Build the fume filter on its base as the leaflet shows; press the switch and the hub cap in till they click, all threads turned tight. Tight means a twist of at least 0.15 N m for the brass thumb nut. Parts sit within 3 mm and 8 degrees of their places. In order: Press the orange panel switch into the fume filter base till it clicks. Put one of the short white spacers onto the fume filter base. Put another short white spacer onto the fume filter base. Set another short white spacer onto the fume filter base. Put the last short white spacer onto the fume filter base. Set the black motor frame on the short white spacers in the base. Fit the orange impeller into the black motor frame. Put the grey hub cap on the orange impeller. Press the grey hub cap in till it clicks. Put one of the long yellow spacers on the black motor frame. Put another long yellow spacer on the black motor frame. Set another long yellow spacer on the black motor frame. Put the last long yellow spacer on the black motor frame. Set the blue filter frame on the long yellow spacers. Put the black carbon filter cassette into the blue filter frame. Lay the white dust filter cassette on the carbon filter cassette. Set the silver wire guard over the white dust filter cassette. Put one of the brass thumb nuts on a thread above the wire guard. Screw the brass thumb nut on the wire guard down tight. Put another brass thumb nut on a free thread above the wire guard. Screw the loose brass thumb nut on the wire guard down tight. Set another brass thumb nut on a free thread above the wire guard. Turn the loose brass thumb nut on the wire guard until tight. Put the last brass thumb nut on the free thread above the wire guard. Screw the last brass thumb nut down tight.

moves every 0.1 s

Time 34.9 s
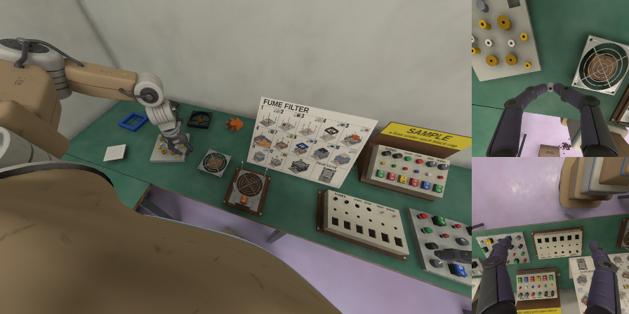C554 R610582246500600500412500547126t500426646i500574647e627502196 L447636351501600508599501485008t500512645i500488646e400538330 E528555

L564490485499516500500
L563489486499515499500
L564489486500515499500
L565489486500516500500
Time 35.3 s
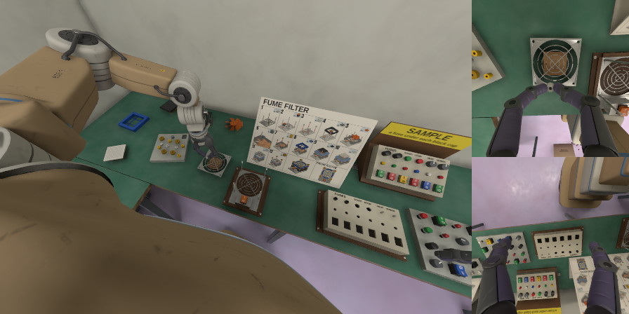C554 R609582245500600500412500547126t500426646i500574647e627502195 L473632345502600507593500464008t500512645i500488646e421537338 E528555

L565490485500516500500
L564490486500515499500
L563490486500515499500e559492497
L563489487500515499500e561493493
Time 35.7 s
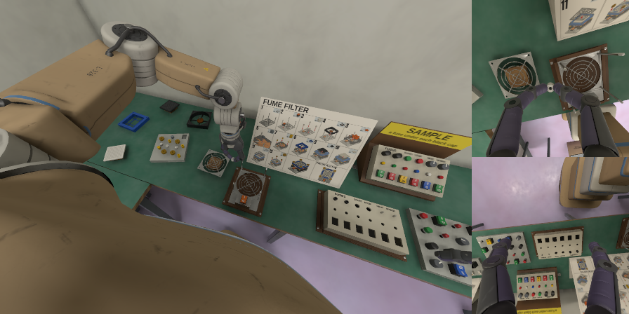C554 R609582245500600500412500547126t500426646i500574647e626502195 L500628340504600506583500444008t500512645i500488646e446535340 E528555

L560490487500515500500e559495488
L557492487500514500500
L550494489500513499500
L541497491500510499500
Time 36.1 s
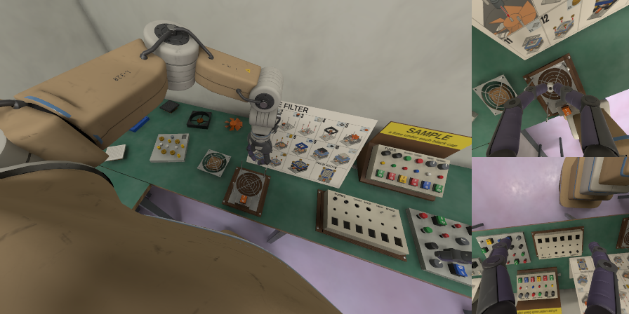C554 R609582245500600500412500547126t500426646i500574647e626502195 L520626335504600505572500431008t500512645i500488646e468534334 E528555

L532501493500508499500
L520505495500505499500
L512507497501504499500
L505508498
